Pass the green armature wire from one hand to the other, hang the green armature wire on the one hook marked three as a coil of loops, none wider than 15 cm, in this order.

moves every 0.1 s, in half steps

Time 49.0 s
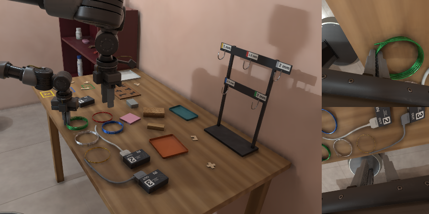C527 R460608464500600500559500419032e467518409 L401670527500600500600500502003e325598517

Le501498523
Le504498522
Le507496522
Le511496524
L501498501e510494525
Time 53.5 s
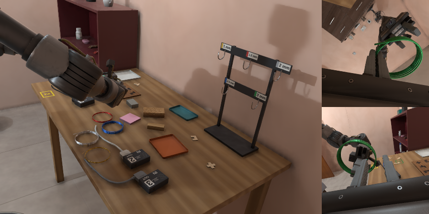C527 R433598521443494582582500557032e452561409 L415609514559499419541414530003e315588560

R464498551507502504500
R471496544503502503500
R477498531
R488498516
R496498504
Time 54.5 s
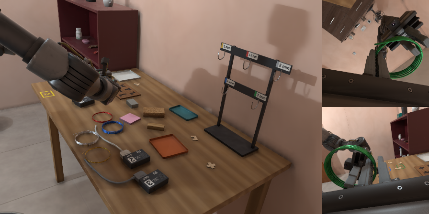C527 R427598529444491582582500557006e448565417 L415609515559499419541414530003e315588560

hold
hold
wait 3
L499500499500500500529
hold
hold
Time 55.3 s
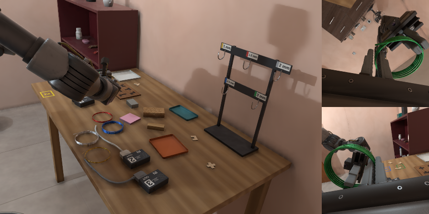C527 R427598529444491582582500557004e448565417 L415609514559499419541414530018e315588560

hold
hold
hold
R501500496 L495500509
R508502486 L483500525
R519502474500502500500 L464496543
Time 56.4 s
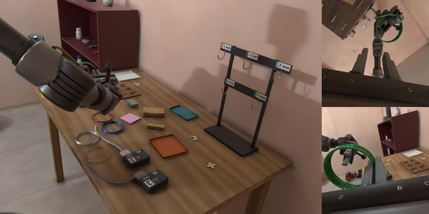C527 R441597513461493592592501539004e449563396 L395601528559500419541414530032e295585568

R578492415500536500500e487490404 L427444503
R578494415500536500500e483486409 L438452505
R577494416499536501500 L453464503
R578494415499536501500 L468474503
R580494413499536501500 L479482499
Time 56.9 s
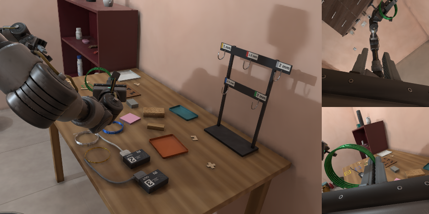C527 R461595490493494600600502508004e445559373 L381590529559500419541414530032e279583569

R580494413499536501500
R578494412497538500500 L497498500
R577494413499538499500e484478450
R578494412500536500500e485478457
R578492412500536500500e486480462
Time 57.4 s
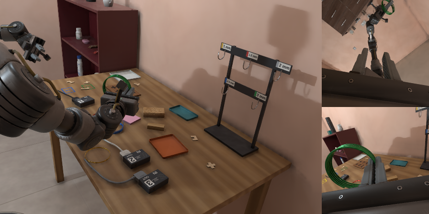C527 R482594466525496597597502475004e440553358 L379589529559499419541414530032e277582569

R578494409497538500500
R578494409497538500500
R578494409499536501500
R578494409499536501500
R578494406497538500500
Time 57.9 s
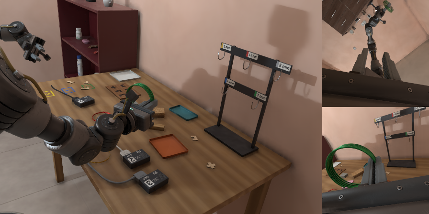C527 R503592442556498583583502444004e436549350 L379589529559499419541414530032e277582569

R575494409497538500500
R575494406499538499500
R577494405499538499500e500490494
R570496412499534501500
R561494428499528501500
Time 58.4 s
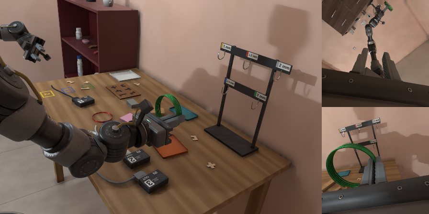C527 R522590417579499561561500421004e435546347 L379589529559499419541414530032e277582569

R544498446499522501500
R531498460499518501500
R519498474499512499500
R509500487
hold
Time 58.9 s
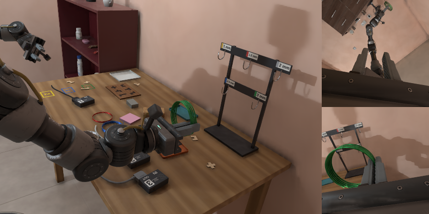C527 R530590407587500550550500413004e435546347 L379589529559499419541414530032e277582569

hold
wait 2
R499498501
B505500501
B515500502
R503502503 B527500504
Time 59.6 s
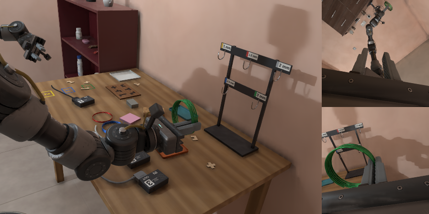C527 R531589409587499550550500413004e437546349 L380588530559499419540414530032e279582571

B538500505
B548500507
B556500508
B562501510
B566501511
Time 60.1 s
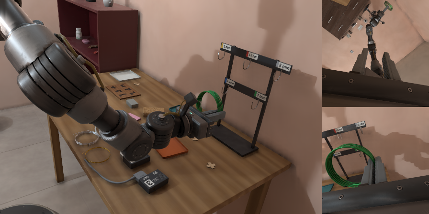C527 R554590431585500552552500415004e461546368 L400589548561499421540414531032e296582585

B568501511
B567500509
B566501510
B561501510
B554501509
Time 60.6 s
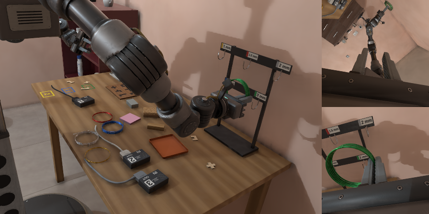C527 R583590462583500556556500417004e492546394 L424589572564500423539414533032e318582605

B546500505
B535500505
B524500504
B513500503
hold
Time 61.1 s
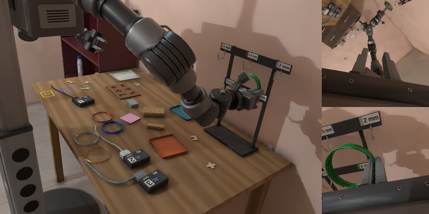C527 R596590476582500557557500418004e506546407 L435589584565499424538414534032e330582615

hold
hold
hold
hold
hold
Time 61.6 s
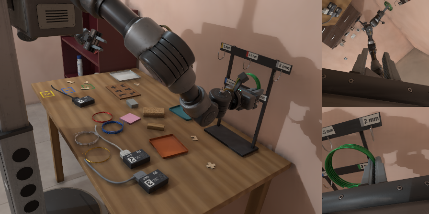C527 R595590476582500557557500418004e506546407 L435589584566499424538414534032e329582615

hold
hold
R499500499 L499500499
R500508500e500508500 L500508500e500508500
R501522501e500522500 L501522501e500522500
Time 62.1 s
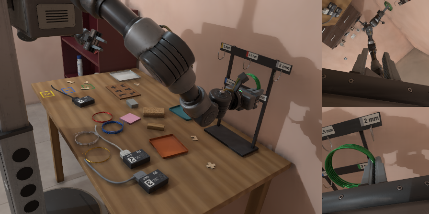C527 R595590476582500557557499418004e506547407 L435589583566499424538414534032e329583615

R500538503e500538500 L501538501e500536500
R500548500e499548501 L500548500e500544500
R499554499e499552504 L500554500e501546499
R499548499e500548503 L500548500e501544499
R499542501e500544500 L500542500e500542500
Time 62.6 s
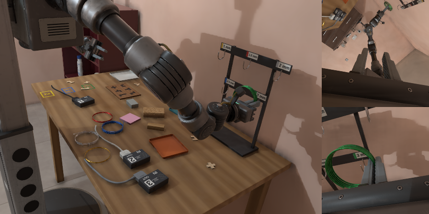C527 R595603476582500557557500418004e506559408 L435602584566499425538414534032e330594614

R500540500e500542500 L499540501e500542500
R500542500e500542500 L497542500e500542500
R500540500e500542500 L499542499e500542500
R500538500e501540499 L500540500e500540500
R500540500e500540500 L500540500e500542500
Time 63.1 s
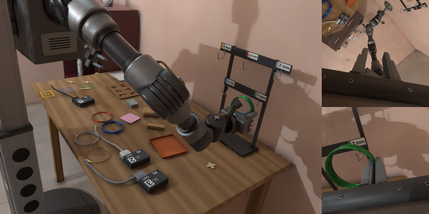C527 R595614476582500557557500418004e506570408 L435613584566499424538414534032e330605614

R500538500e501538499 L500536500e500542500
R500528500e503530494 L500528500e499540501
R500512500 L500514500e499524501
hold
hold
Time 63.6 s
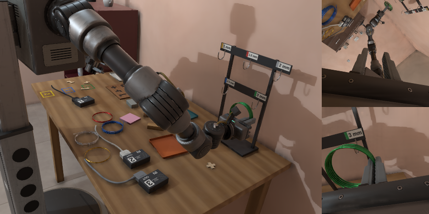C527 R595619476582500557557500418004e506576407 L435618584566499425538414534032e330612615

hold
hold
R512500514
R525498526
R540498539
